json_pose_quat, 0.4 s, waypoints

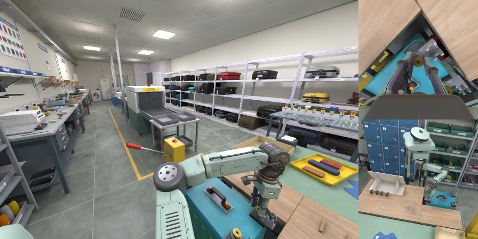R 719 21 52, 0 0 -100, -88 -48 0, 25. Base. Head 37 17. Camera 230 56 536, 76 58 -29, 61 -80 0
{"arm": {"position": [0.719, 0.021, 0.052], "rotation": [0.000, -0.861, 0.509, -0.001], "gripper": 0.025}, "base": [0.000, 0.000, 0.000], "head": [0.650, 0.293]}

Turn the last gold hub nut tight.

{"arm": {"position": [0.719, 0.022, 0.052], "rotation": [-0.001, -0.554, 0.833, -0.001], "gripper": 0.015}}
